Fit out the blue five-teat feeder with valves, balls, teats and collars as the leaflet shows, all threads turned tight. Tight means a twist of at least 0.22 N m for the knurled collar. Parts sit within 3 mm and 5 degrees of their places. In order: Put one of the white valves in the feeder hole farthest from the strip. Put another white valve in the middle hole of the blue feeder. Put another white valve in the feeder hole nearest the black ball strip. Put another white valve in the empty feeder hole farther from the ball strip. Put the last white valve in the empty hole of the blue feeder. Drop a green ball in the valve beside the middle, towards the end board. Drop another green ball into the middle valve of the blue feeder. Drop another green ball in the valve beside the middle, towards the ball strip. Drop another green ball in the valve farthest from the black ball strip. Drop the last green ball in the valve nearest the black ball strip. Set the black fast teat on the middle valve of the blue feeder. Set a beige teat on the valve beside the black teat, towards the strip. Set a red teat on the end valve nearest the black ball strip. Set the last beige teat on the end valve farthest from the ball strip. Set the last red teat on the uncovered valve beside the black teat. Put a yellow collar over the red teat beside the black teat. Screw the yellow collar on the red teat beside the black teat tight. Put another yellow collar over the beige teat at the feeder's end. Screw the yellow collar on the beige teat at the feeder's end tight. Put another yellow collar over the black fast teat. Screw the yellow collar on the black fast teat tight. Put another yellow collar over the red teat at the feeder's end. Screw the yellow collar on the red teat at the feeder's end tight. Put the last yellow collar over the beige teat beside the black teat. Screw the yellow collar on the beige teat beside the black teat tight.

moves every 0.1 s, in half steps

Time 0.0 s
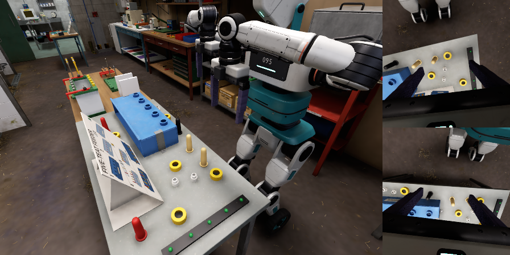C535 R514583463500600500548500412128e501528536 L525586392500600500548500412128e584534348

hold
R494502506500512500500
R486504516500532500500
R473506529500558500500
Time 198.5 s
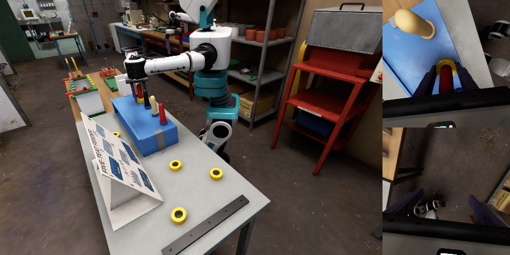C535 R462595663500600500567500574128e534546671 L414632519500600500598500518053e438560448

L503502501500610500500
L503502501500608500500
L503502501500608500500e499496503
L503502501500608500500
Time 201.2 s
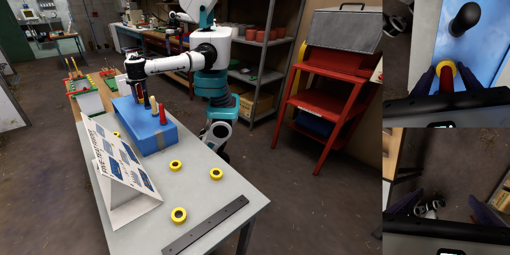C535 R462595663500600500567500574128e534546671 L414633519500600500443500418065e439561448

L500484500500480500500
L500466500500456500500
L498446501500432500500
L500432500500414500500
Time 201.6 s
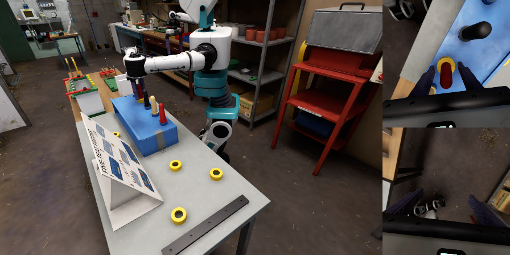C535 R462595663500600500567500574128e534546671 L414624519500600500478500402065e439558448

L500424500500404500500
L500424500499400498500e503454505
L500422500499400498500
L499426498500398500507
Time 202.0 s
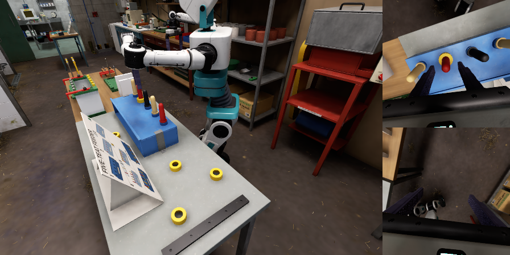C535 R462595663500600500567500574128e534546671 L414607519500600500550500414065e439549449

L490446485500398500500
L481472467500398500500
L471500447500398500500
L465520437500398500500
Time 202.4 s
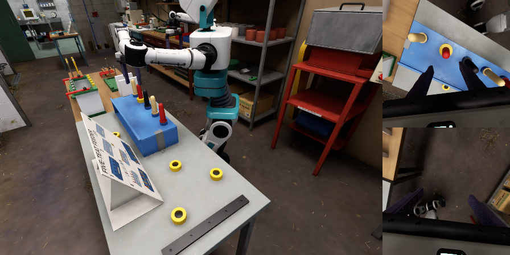C535 R462595663500600500567500574128e534546671 L409603510500600500597500474072e442545445

L461526432500398500500e521504458
L460526430500398500500
L460526430501398502500
L460526430500398500500
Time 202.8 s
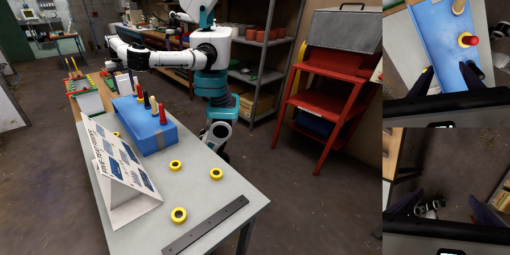C535 R462595663500600500567500574128e534546671 L401608495500600500587500549072e446547437

L460526430500398500500
L461526432498400501500
L464528435498400501500
L466530439498400501500e509504487
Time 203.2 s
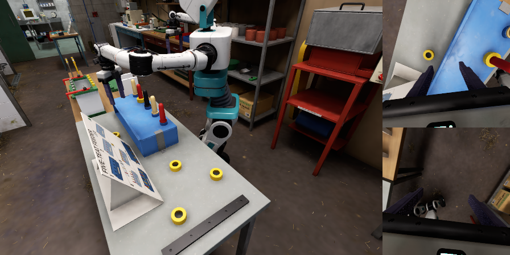C535 R462595663500600500567500574128e534546671 L392615481500600500529500596072e449551432

L469536444500398500500
L470540450500400500500
L473548453498406501500
L476558458498416501500
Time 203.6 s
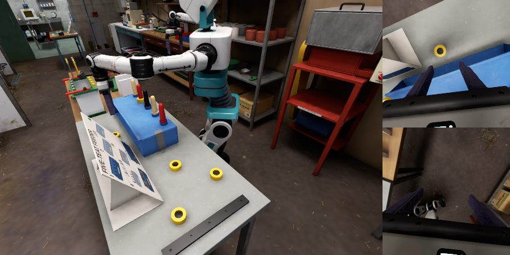C535 R462595663500600500567500574128e534546671 L386624470500600500457500590072e450553430

L478580462500448500500
L479600464
L487602475
L492590488
